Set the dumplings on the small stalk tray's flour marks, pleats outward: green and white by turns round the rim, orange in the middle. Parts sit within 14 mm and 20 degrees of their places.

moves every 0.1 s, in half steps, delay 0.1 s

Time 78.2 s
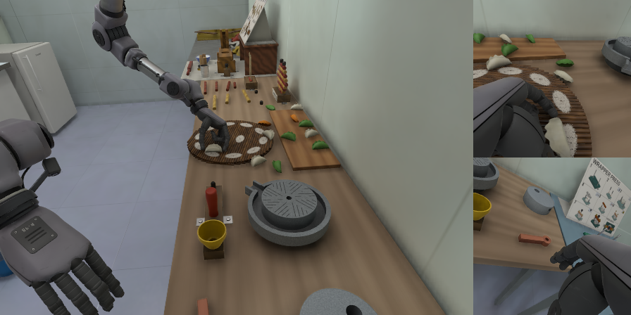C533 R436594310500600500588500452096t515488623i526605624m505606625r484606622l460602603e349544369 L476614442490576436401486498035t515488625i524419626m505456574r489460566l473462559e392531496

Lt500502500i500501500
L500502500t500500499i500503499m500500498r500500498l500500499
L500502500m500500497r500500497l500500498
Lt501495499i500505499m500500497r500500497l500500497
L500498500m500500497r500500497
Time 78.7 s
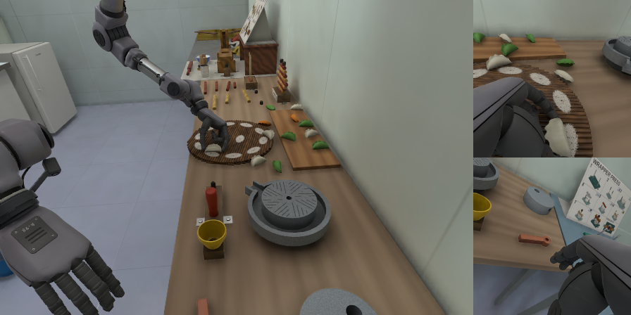C533 R436594310500600500588500452096t515488623i526605624m505606625r484606622l460602603e349544369 L476614442490576436401486498032t515487624i523424625m505456572r489460564l473462558e392531496

L500488500t500495500m500500497l500499498
L500474502502502500500r500499498
L500462506510506500500i500504500
L504456514520512498500t500498500i500503500
L506462522534518496500t500498500i500503500
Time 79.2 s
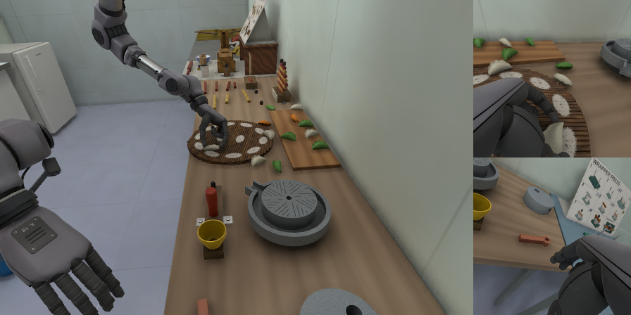C533 R436594311500600500588500452096t515488623i526605624m505606625r484606622l460602603e349544369 L476610442489578439401486500025t515483624i523428625m505456569r488459561l473461555e391529498

L510470530548524495500i500500501m500500506r500501505l500501504
L506484524540520494500t500496501i500502501
L504492512
L500500504504504498500t500495500
Li500504499
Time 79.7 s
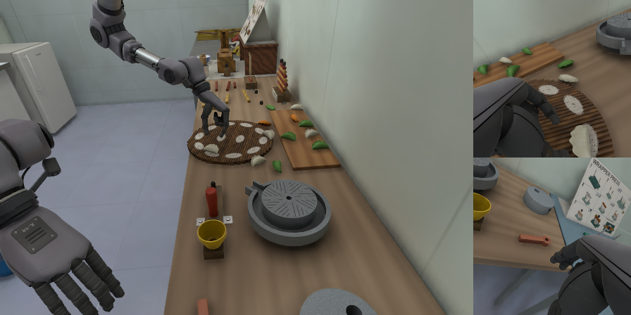C533 R436594310500600500588500452096t515488623i526605624m505606625r484606622l460602603e349544369 L477604449485593466401488511020t515479625i522431626m505456574r489460565l473462559e390528498

Lt500495499i500505499m500500497r500500498l500500498
L502500500t500501500i500498500m500501500r500500501l500500501
L510500502500498500500t500505500i501492500m500500501r500500501l500500501
L522498504502496500500t500508500i501490500
L538498504504488500500i501493500
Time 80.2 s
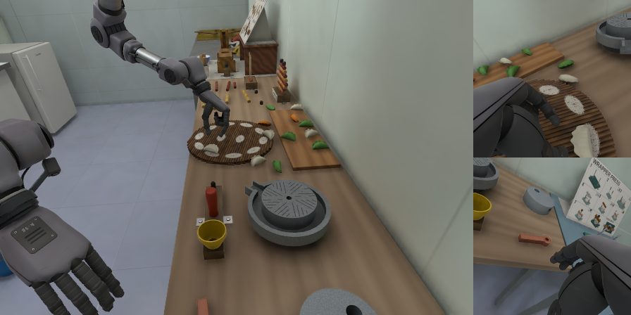C533 R436594310500600500588500452096t515488623i526605624m505606625r484606622l460602603e349544369 L478604449485593466401488511017t515477624i522431625m505457574r489460566l473462559e391528499

L552496507506480500500
L570494509510470500500
L582494511514462502500
L588494511516456502500
L590494511516452504500
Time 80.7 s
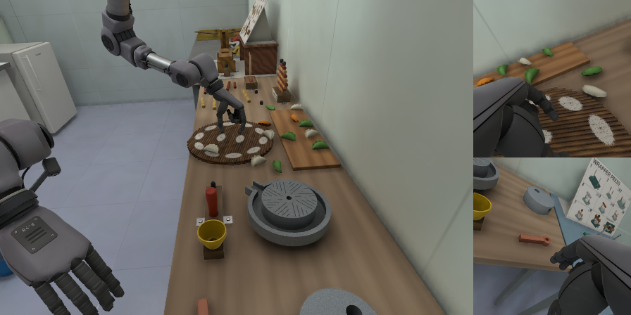C533 R436594311500600500588500452096t515488623i526605624m505606625r484606622l460602603e349544369 L493603452491595470401487489027t515482624i523424625m505456575r489460566l473462560e400536495

L590494511516450506500
L590494509516450506500
L586496509516452508500
L584498509514450510500
L586498511514450510500
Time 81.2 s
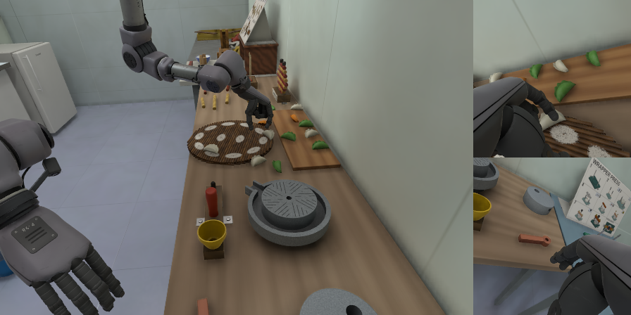C533 R436594310500600500588500452096t515488623i526605624m505606625r484606622l460602603e349544369 L517602455497598480416487447027t515482624i523424625m505456575r489460566l473462560e420546480

L588500511514450512500
L580504511512454512500
L570508509508460512500
L548514507506470508500
L532516504504480506500
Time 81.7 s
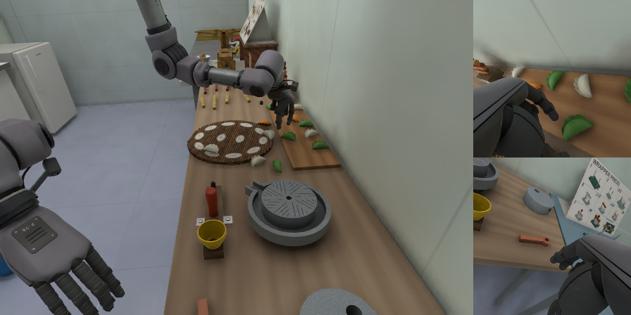C533 R436594310500600500588500452096t515488623i526605624m505606625r484606622l460602603e349544369 L537602458493599488447486417027t515482624i523424625m505456575r489460566l473462560e448548467

L514514502
hold
hold
L500500500500500500500
L500502500
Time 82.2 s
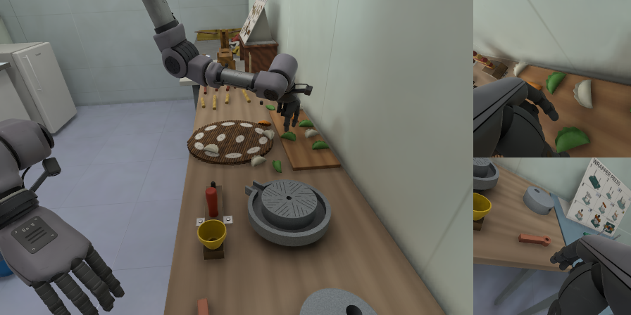C533 R436594311500600500588500452096t515488623i526605624m505606625r484606622l460602603e349544369 L541605458491599489455486412027t515482624i523424625m505456575r489460566l473462560e455547464

L500510500
L500522500500502500500
L500530498
L500530498t500498500i500501500
L500524500t500495500i500504500
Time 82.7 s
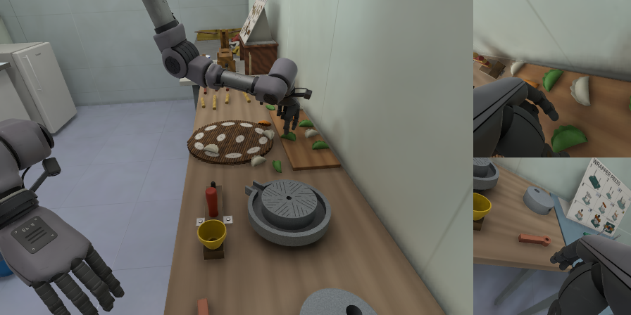C533 R436594310500600500588500452096t515488623i526605624m505606625r484606622l460602603e349544369 L542609458491599489454486412027t515482624i523424625m505456575r489460566l473462560e455546463

L500516500t500492500i499507500
Lt500490500i499510500
Lt500490500i499511500
Lt500496500i500506500
Lt500497499i500504499m500500498r500500498l500500499
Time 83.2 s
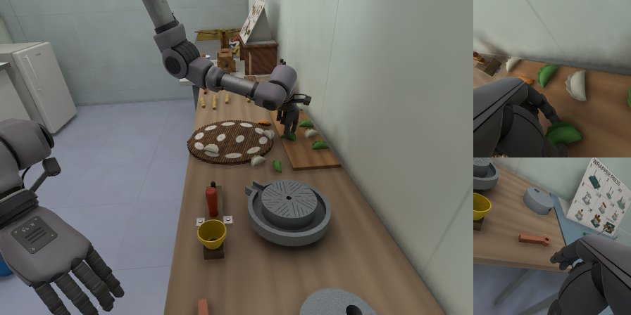C533 R436594310500600500588500452096t515488623i526605624m505606625r484606622l460602603e349544369 L542612458491599489454486412011t515471624i522435625m505456575r489460566l473462560e456546462

Lm500500497r500500497l500500497
L500490500t500496499i500503499m500500497r500500497
L498480502m500500497r500500497l500500497
L490466508m500500497r500499498l500499498
L480458518500498500500m500500497r500499498
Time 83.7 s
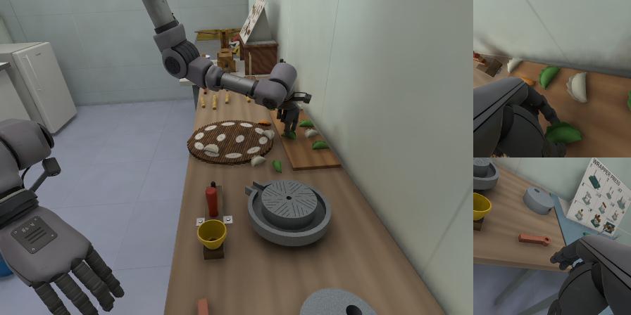C533 R436594310500600500588500452096t515488623i526605624m505606625r484606622l460602603e349544369 L542610458491599489454486412008t515470624i522437625m505456571r489460563l473462557e455547463

L456460536500492500500
L435468553502490500500t501497500
L417482565500488500500
L415492567500486502500
L413500569500486502500
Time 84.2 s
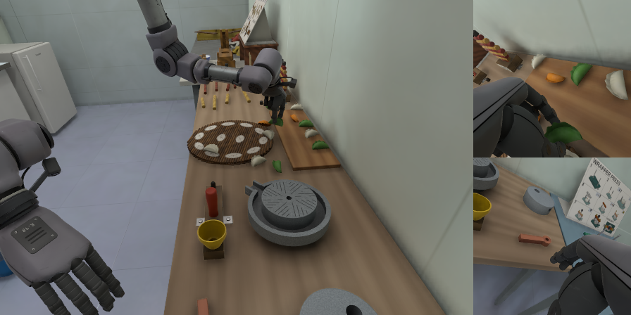C533 R436594310500600500588500452096t515488623i526605624m505606625r484606622l460602603e349544368 L529602468493599489460487410008t515470624i522437625m505456568r488459561l473461555e444547476

L415504569500486500500
L423512563500488500500
L431518555500490502500
L452522539500492502500
L470522524
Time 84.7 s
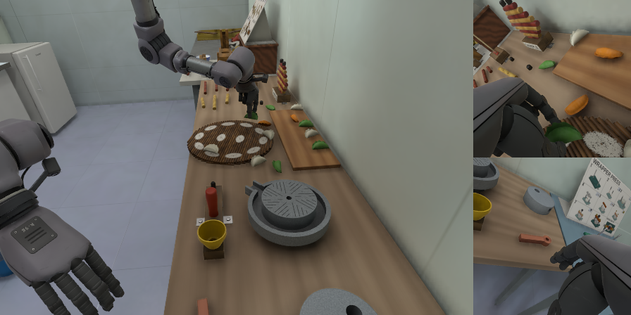C533 R436594311500600500588500452096t515488623i526605624m505606625r484606622l460602603e349544368 L508603485494599488470487405007t515469624i522437625m505456568r488459561l473461555e427541497

L486516512
hold
hold
hold
L500510498i500503500
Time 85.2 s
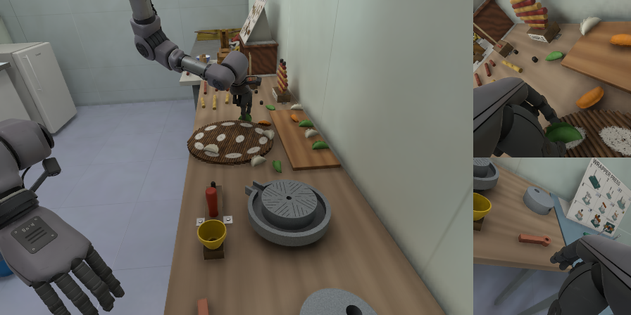C533 R436594310500600500588500452096t515488623i526605624m505606625r484606622l460602603e349544369 L504607489493599488472486405007t515469624i522437625m505456568r488459561l473461555e424540499

L500520498500502500500
L500524498t501496499
L500522500t500497499
L500516500t500499500i500501500
Lt500501500i500499500
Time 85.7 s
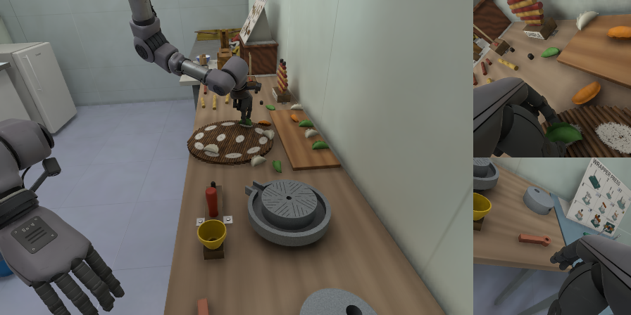C533 R436594311500600500588500452096t515488623i526605624m505606625r484606622l460602603e349544369 L504612489493599488471486405007t515469624i522438626m505456568r488459561l473461555e424541497

L500502500
Lt500501500i500499500
Lt500502500i500499500
L500500502t500503500i500497500
Lt500507500i500493500m500500502r500500502l500500501
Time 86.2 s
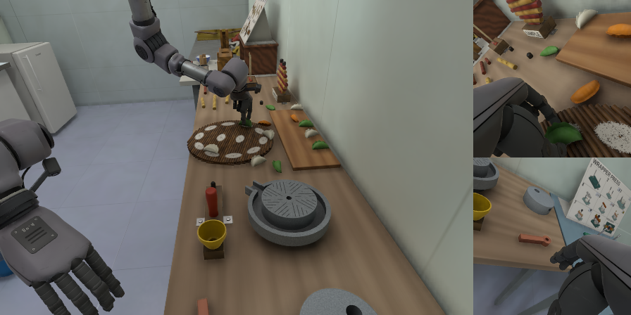C533 R436594310500600500588500452096t515488623i526605624m505606625r484606622l460602603e349544369 L504612488493599488471486405010t515471624i522436626m505456568r488459561l473461555e424541497

Lt500509500i501490500m500500504r500501503l500501503
Lt500508500m500500504r500501504l500501503
Lm500500503r500501503l500501503
Lm500500502
L500498500r500500501
L500488500m500500501
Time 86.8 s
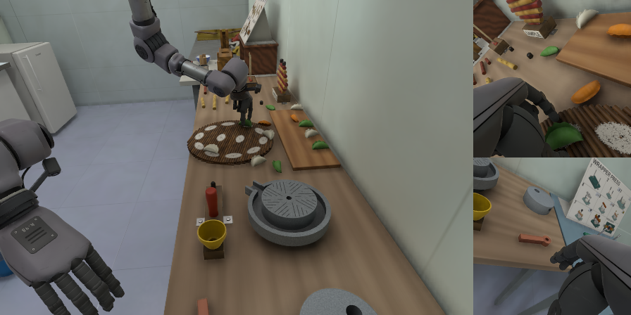C533 R436594310500600500588500452096t515488623i526605624m505606625r484606622l460602603e349544369 L504612489493599488471486405025t515481624i523425626m505456573r489460565l473463559e424541497

L500476498500502500500
L496464492498508496500
L488460484498516492500t500501500i500499500
L478466470496530488500t500505500i500495500
L470478456492542482500t500508500i501492500
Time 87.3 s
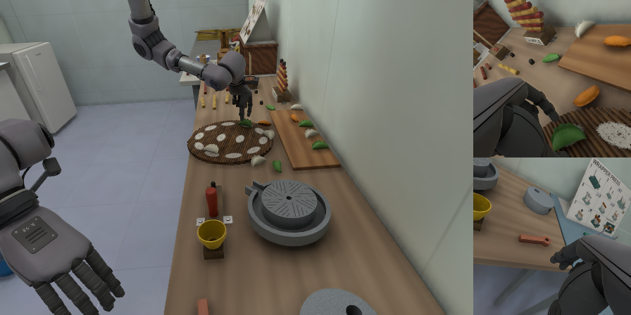C533 R436594311500600500588500452096t515488623i526605624m505606625r484606622l460602603e349544369 L503605487495599487465487407026t515482624i523425626m505456574r489460566l473463559e421539500

L465486450488550480500t500511500i501490500
L465490448486552480500t500509500i501491500
L467494448484552480500t500506500
L467498448482552480500
L465500450480552482500
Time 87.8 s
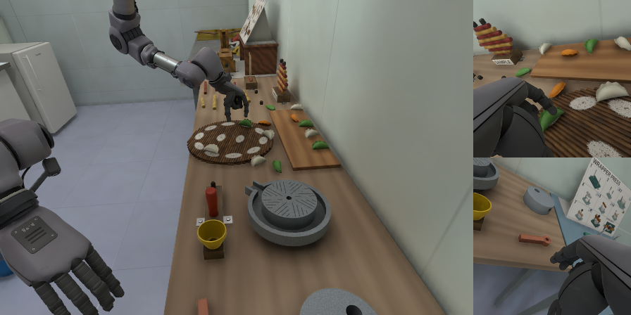C533 R436594310500600500588500452096t515488623i526605624m505606625r484606622l460602603e349544369 L495601474504597478428488431045t515494624i524413626m505456574r489460566l473463559e402533501

L467500450480552484500
L469502450478552488500
L471506450476552490500
L472506454476550492500
L474506456478546494500
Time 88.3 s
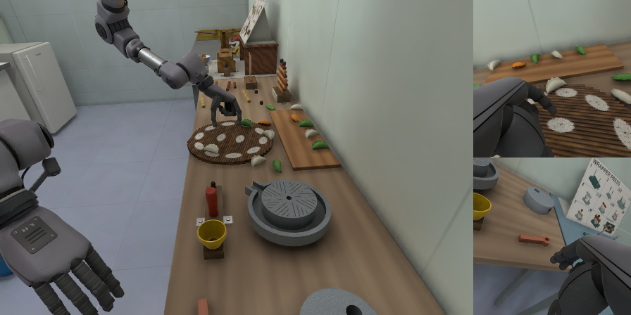C533 R436594310500600500588500452096t515488623i526605624m505606625r484606622l460602603e349544369 L486601460502591459404490473046t515495624i524412626m505456574r489460566l473463559e392526504

L476506458480544496500
L476508460480542498500
L478510462480540500500
L480512462482538502500
L482514464484536504500
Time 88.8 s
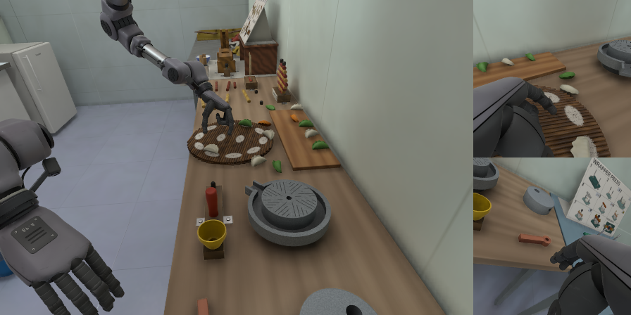C533 R436594311500600500588500452096t515488623i526605624m505606625r484606622l460602603e349544369 L479603449487583446401493513046t515495624i524412626m505456574r489460566l473463559e396524510

L486514470484532504500
L488516478488524504500
L492516484492516502500
L496512492496508502500
hold
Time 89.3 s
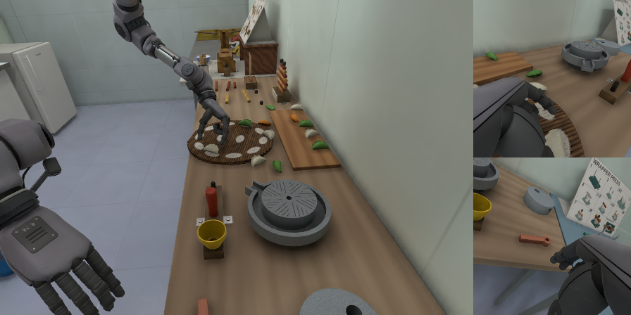C533 R436594311500600500588500452096t515488623i526605624m505606625r484606622l460602603e349544369 L475606442471576442407494537046t515495624i524412626m505456574r489460566l473463559e405526513

hold
hold
L500514498
L500526500500502500500
L500530500
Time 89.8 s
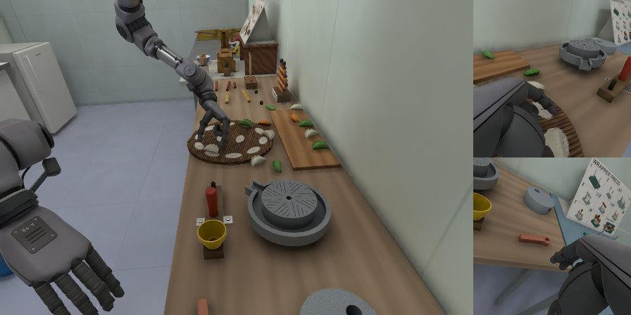C533 R436594311500600500588500452096t515488623i526605624m505606625r484606622l460602603e349544369 L475608441470576442408494539046t515495624i524412626m505456574r489460566l473463559e406527512

L500526500t500498500i500501500
L500522500t500495500i499505500
L500516500t500492500i499508500
Lt500490500i499510500
Lt500490500i499510500
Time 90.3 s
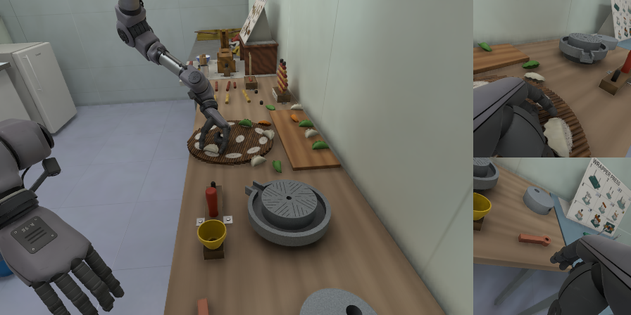C533 R436594310500600500588500452096t515488623i526605624m505606625r484606622l460602603e349544369 L475614441470576442408494539039t515491624i524417626m505456574r489460566l473463559e408530509

Lt500491500i499511500
Lt500501500i500503500
Lt500499500i500503499m500500498r500500498l500499498
Lm500500497r500500497l500500498
Lt501494499i500505499m500500497l500500497
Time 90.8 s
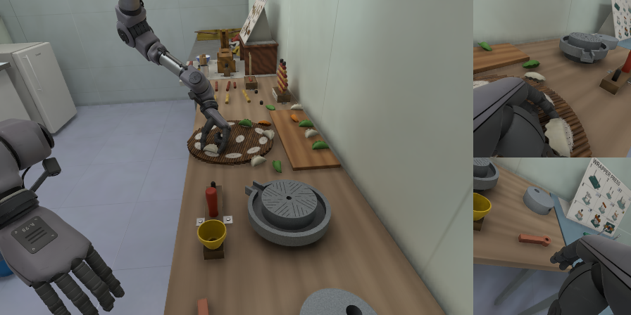C533 R436594310500600500588500452096t515488623i526605624m505606625r484606622l460602603e349544369 L475614441470576442408494539033t515488625i523423626m505456574r489460565l473462559e408530509

Lm500500497r500500497l500500498
L500498500m500500497r500499498
L500488500l500499499
L500476500
L502466506508504500500
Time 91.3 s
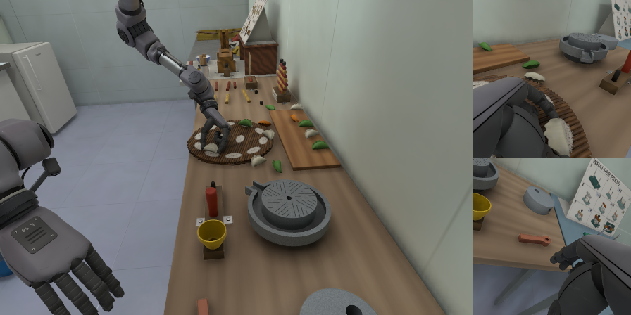C533 R436594310500600500588500452096t515488623i526605624m505606625r484606622l460602603e349544369 L475614441470576442408494539031t515486624i523424626m505456569r489459561l473462556e408530510

L504460510518510498500
L506462520532516496500
L508468528544520492500
L510476534552520487500
L508484538554520481500
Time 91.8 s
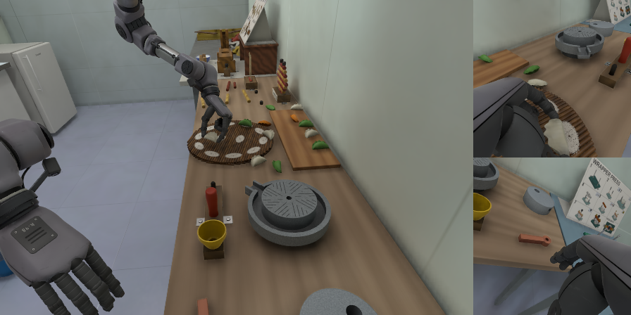C533 R436594311500600500588500452096t515488623i526605624m505606625r484606622l460602603e349544369 L476605446467587463413487547030t515485624i523424626m505456568r488459561l473461555e405527512

L506490538552520475500
L506494540552520471500t500496500i500505500
L504496540550518465500
L502500540546520460500
L500506540540520456500
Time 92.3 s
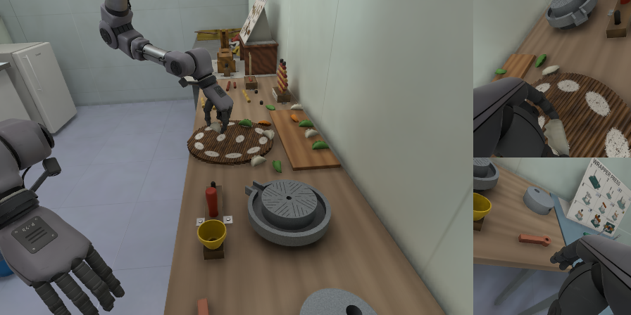C533 R436594310500600500588500452096t515488623i526605624m505606625r484606622l460602603e349544369 L479602458488599511417484554030t515485624i523425626m505456568r488459561l473461555e394530500

L502508542536522454500
L500508538530522456500
L500508532524520462500
L500508524516518470500
L500506516512514476500
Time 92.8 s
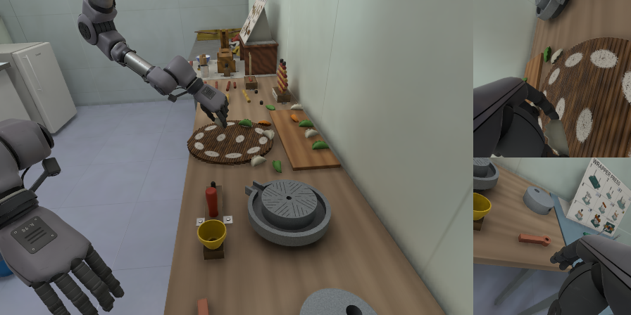C533 R436594310500600500588500452096t515488623i526605624m505606625r484606622l460602603e349544369 L481603469529588538424497565029t515485624i523426626m505456568r488459561l473461555e383525496

L500506514508512480500
L500506514506512482500
L500508516506514480500
L502508518508516476500
L502512520508518474500
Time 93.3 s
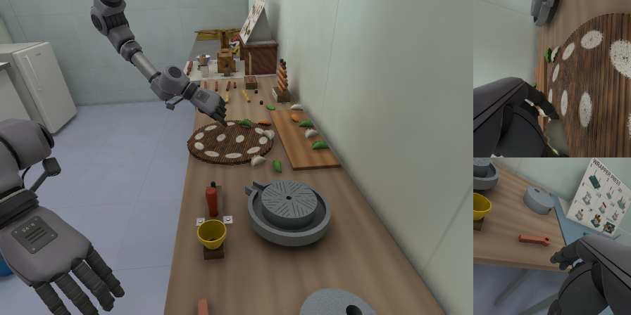C533 R436594311500600500588500452096t515488623i526605624m505606625r484606622l460602603e349544369 L481604474549577540432504574029t515485624i523426626m505456568r488459561l473461555e390520510

L502514520506520476500
L502516514504516482500
L502516510504512486500
L500510504
hold
